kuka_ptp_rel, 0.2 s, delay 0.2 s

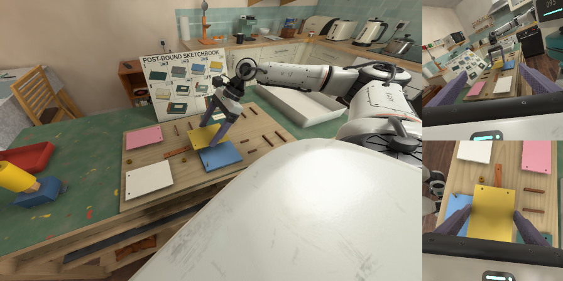R joints 73 87 -75 109 -69 67 -50, 427 -332 77, 21 47 -86, 92 -39 1, 105. L joints 31 45 -4 91 132 -90 103, 439 196 251, -4 -100 -7, -96 6 -27, 128. Torso joints 350. Base. Head -45 46. Camera 127 -57 460, 49 -49 -72, -70 -71 0

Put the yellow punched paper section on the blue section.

R: PTP_REL {A1 5.33, A2 5.08, A3 -6.32, A4 4.11, A5 0.36, A6 -0.51, A7 -1.49}
R: GRIP(94.9)
L: PTP_REL {A1 -0.12, A2 -0.07, A3 -0.04, A4 -0.08, A5 -0.09, A6 -0.02, A7 -0.18}
SET_torso({t1 1.4})
